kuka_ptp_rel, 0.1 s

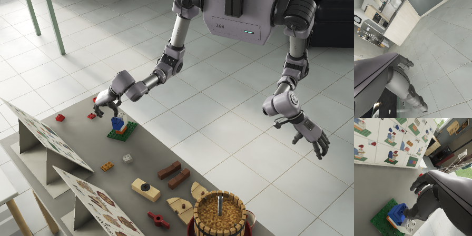R joints 2 14 102 -22 -96 63, 406 -452 129, -14 -4 -99, 36 -93 -1, 51, tips 15 14 124, 23 80 125, 5 79 125, -11 41 66, -27 38 60. L joints -30 -1 125 -41 -94 69, 203 379 111, -18 7 -98, -23 -97 -3, 96, tips 15 12 123, 26 -105 124, 5 -106 125, -16 -106 122, -40 -102 103. Torso joints 496. Base. Camera 1364 515 1212, -64 -41 -65, -50 87 -5

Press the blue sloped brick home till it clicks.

R: PTP_REL {A1 -0.14, A2 -0.20, A3 -0.43, A4 -0.28, A5 0.59, A6 0.08}
L: PTP_REL {A1 0.06, A2 0.09, A3 -0.01, A4 0.06, A5 -0.06, A6 0.01}
